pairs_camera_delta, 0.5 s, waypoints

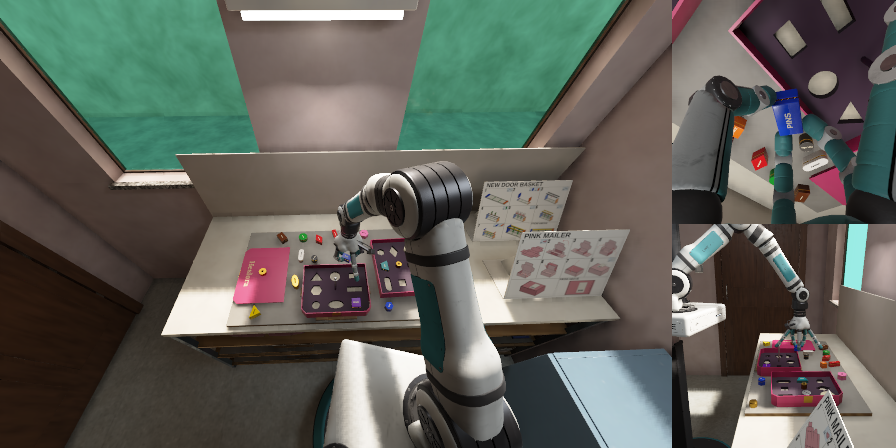R 46 130 919, 0 65 76, -100 -2 1, 34, tips 0 -25 147, 107 -35 134, 15 20 147, -15 21 147, -105 -34 136. Base. Camera 921, 0 -66 -76

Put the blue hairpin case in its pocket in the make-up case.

position x=+29 y=+52 z=+16 rotation rx=-0.3 ry=-17.5 rz=-20.3 grip=-15 thumb thumb_x=+0 thumb_y=+4 thumb_z=-1 index index_x=+1 index_y=+0 index_z=-1 middle middle_x=-2 middle_y=-3 middle_z=-1 ring ring_x=+2 ring_y=-3 ring_z=-1 little little_x=-4 little_y=-1 little_z=-3 | base forward=+0 left=+0 turn_left=+0.0
